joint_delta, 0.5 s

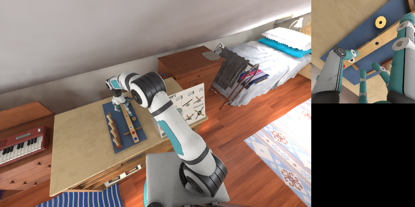R joints -38 50 75 0 55 -74, 573 402 96, 0 -1 -100, -38 93 0, 49, tips 0 -32 147, 111 -36 131, 19 26 146, -19 27 147, -112 -36 130. Torso joints 689. Base. Camera 18 184 828, 61 -5 -79, -8 -100 0

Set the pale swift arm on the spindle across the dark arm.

R500512499501488502501t500500501i502499499m500500500r500500500l498499498 B500500500
